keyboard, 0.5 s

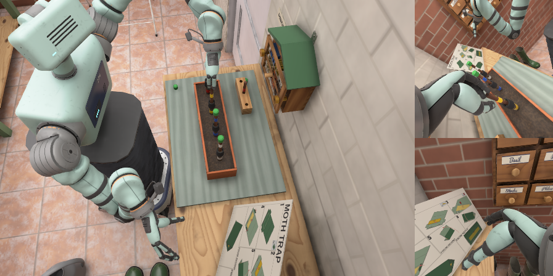R -94 812 102, 74 66 -9, -14 2 -99, 81, tips 13 -10 103, 18 89 104, 3 90 105. L -2 801 611, 1 100 -1, -8 1 100, 16, tips 13 -24 104, 20 -55 106, 5 -50 102. Base. Camera 1857, -2 90 44, 100 2 0

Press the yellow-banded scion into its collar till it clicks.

R> d1 w1 L> d6 r26 w6 l1 z13 thumb 1 2 0 index 0 -1 -1 middle 0 -6 1
